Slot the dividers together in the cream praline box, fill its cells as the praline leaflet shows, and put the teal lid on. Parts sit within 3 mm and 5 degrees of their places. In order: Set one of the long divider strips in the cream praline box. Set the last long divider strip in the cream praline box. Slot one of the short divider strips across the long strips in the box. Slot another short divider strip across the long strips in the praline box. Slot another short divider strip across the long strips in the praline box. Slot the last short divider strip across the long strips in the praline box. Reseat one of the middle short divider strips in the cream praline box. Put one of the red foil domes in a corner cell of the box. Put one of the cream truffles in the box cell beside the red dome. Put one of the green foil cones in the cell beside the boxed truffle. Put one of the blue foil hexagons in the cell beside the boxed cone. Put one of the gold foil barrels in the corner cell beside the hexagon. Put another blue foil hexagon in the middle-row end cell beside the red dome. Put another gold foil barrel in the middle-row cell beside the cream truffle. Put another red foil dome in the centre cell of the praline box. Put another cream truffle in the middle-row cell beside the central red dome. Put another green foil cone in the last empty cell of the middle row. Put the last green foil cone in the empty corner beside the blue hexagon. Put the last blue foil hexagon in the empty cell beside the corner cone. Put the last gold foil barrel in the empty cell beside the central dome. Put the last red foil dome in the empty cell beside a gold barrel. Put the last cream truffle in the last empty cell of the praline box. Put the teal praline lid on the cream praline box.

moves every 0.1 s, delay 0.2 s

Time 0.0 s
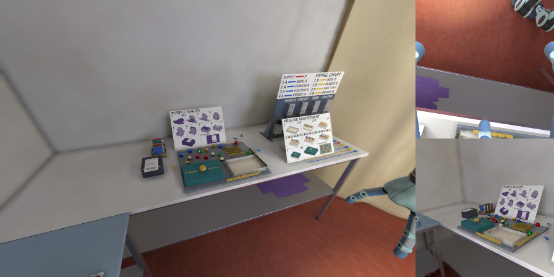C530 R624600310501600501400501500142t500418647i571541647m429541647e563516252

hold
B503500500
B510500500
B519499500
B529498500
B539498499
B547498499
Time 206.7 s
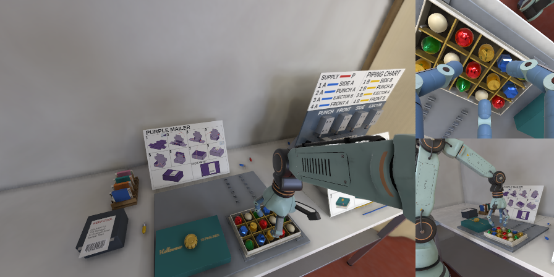C530 R549622324501600500408501462059t500462646i532518646m467518647e552515249

R448500492500487501500
R447500492500487501500
R448500492500487501500
R448501493499486501500
R448501493499486501500
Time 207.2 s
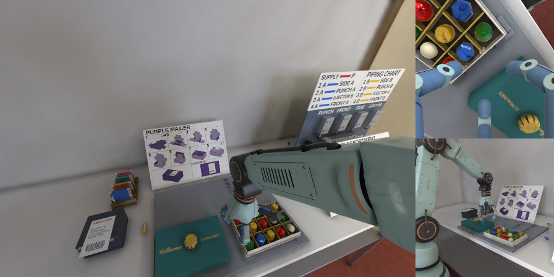C530 R521622320501600501420501440059t500462646i532518646m467518647e549516251

R451501493500488501500
R454502493500489501500
R464503494500491501500
R473504496500494501500
R482505497
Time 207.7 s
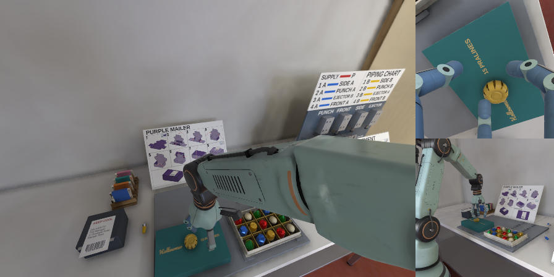C530 R494623316501600500436501424059t500462646i532518646m467518647e541518257

R487505498
R493503499
hold
hold
hold
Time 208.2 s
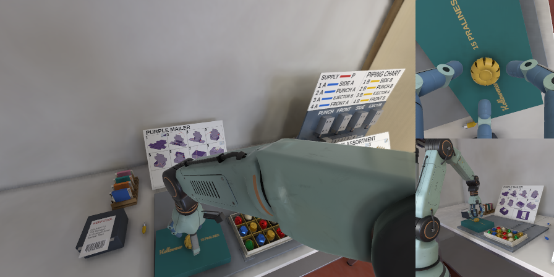C530 R487625315500600500438501421059t500462646i532518646m467518647e538520259

R499506500t500505500i496498500m505498500
R499512500
R499515500t500505500i496498500m505498500
R500514500t500505500i496498500m505497500
R500510500t500505500i496498500m504497500
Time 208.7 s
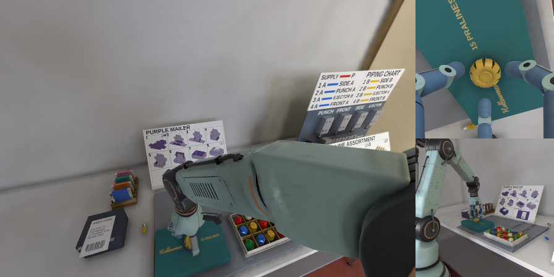C530 R486629315500600500438500421051t500467646i529517646m471517647e537521261

R500507500t500505500i496498500m504497500
Rt500505500i496498500m505497500
R500501500t500505500i496498500m505497500
Rt500505500i496498500m505497500
Rt500502499i497498499m504498498
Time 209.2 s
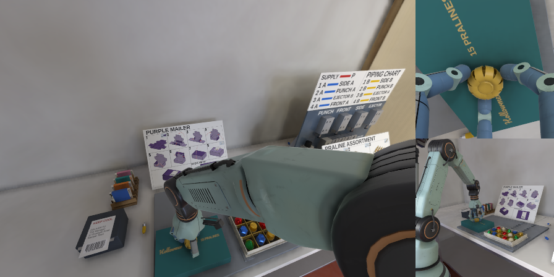C530 R486633315500600500438500421038t500473647i524514646m477513647e536521262

Rt500507497i491494496m510494495
Rt500512495i485490493m516491492
Rt500513495i484490492m516490492
hold
R500498500m515491493
R501491500
R503482501
R512476504
R524474507499499500500
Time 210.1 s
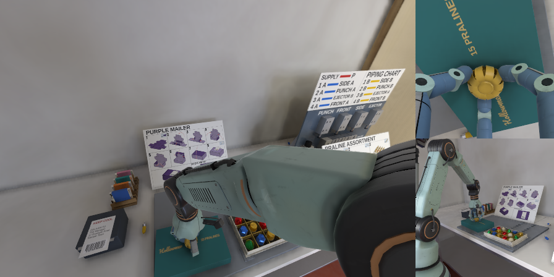C530 R487630315500600500438500421034t500475646i523513646m479512646e537520260

R537479510
R546487512500499500500
R549494514
R549498514
R550500514500499499500
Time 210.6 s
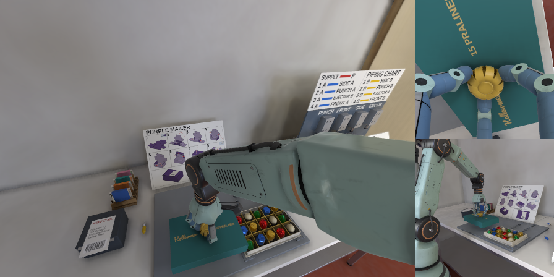C530 R504620320499600500439500421034t500475646i523513646m479512646e546517254

R550500514
R550500514
R549500514500499500500
R548501513
R546502513
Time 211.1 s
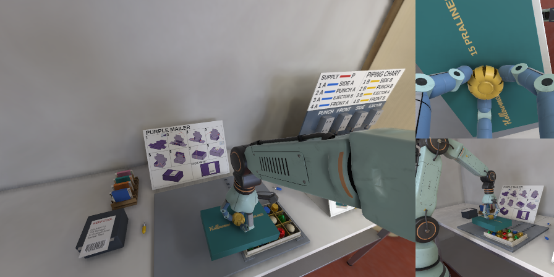C530 R532620327499600500440499420034t500475646i523513646m479512646e551516253

R538503511
R528504508
R519505505
R512505503500499499500
R506503502
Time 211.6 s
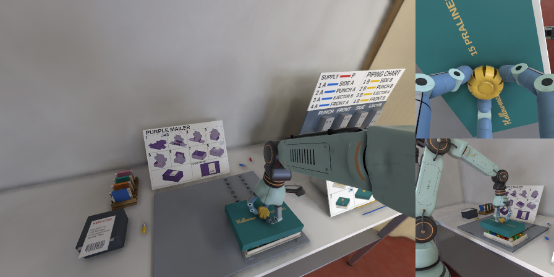C530 R552621333499600500441499419034t500475646i523513646m479512646e553517256

hold
hold
hold
R499502499502500499500
R499505498503499499500
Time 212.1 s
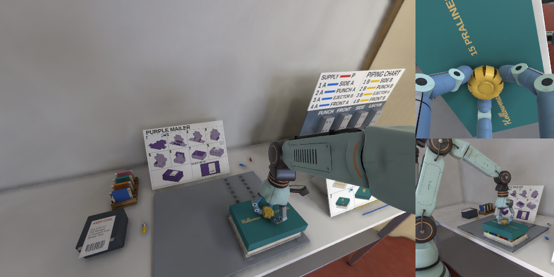C530 R554622333500600500442500419034t500475646i523513646m479512646e553518257

R499507499
R500508500
R500507500
R500504500
R500503500
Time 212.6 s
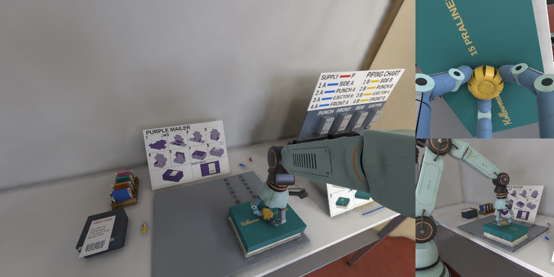C530 R554626333501600502442502418034t500475646i523513646m479512646e553518257

R500504500
R500505500t500513494i486490493m516493493
R500507500
R500508500
R500508500
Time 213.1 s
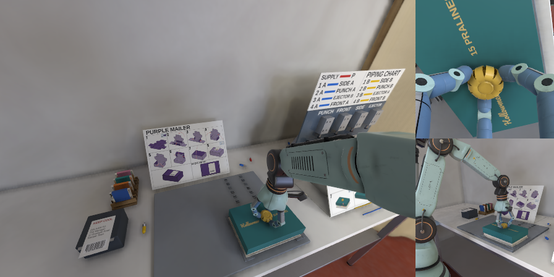C530 R554628333501600502442502418034t500475646i523513646m479512646e553518259

R500506500
R500504500
R500502500
hold
hold
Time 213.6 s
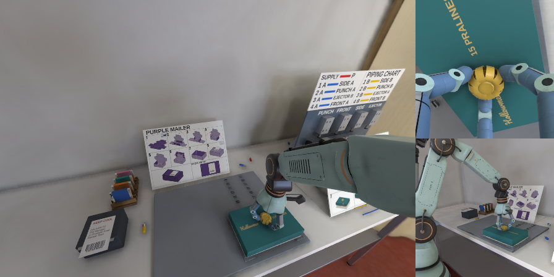C530 R554632333501600502442502418034t500476646i523513646m479513646e553519261

Rt500506498i492495497m508495497
Rt500501500i499500500m501500500
Rt500498500i502501500m498501500
Rt500496500i503502500m497502500
Rt500489500i509505500m490506500
Rt500478500i519510500m480511500
R500499500t500483500i514508500m484509500
R500498500i509505500
R500496500
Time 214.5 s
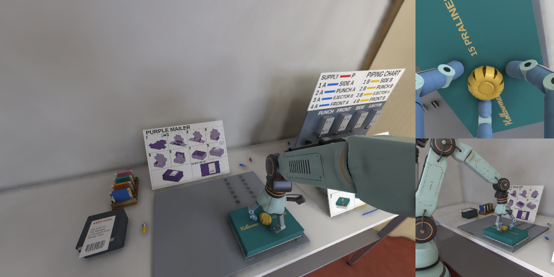C530 R554632333501600502442502418071t500456646i538522646m463522647e553519260

R500492500
R500484500
R500475500
R500463500
R500455500
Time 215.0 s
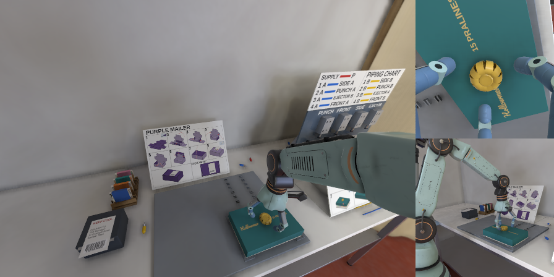C530 R554624333501600502442503418077t500453646i540523646m459524647e553518257

R500453500
R500456500
R500464500
R500474500
R500486500
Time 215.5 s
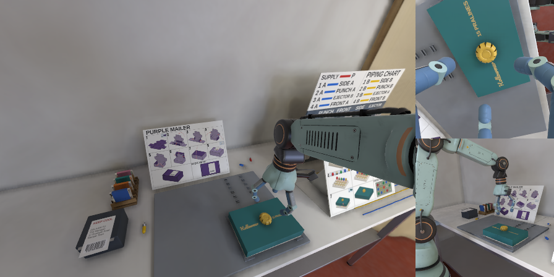C530 R554601333501600503442503418077t500453646i540523646m459524647e553515248

hold
hold
hold
hold
hold
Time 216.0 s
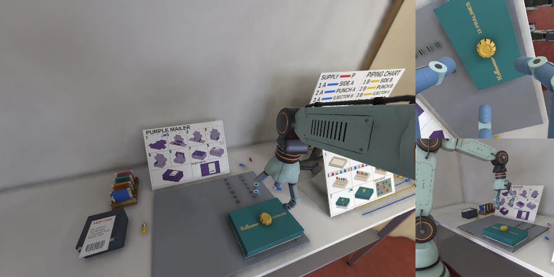C530 R554598333501600502442502418077t500453646i540523646m459524647e553515247

hold
hold
hold
hold
hold
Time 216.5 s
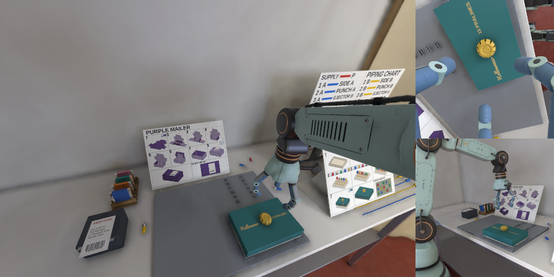C530 R554598333501600502442502418077t500453646i540523646m459524647e553515247

done
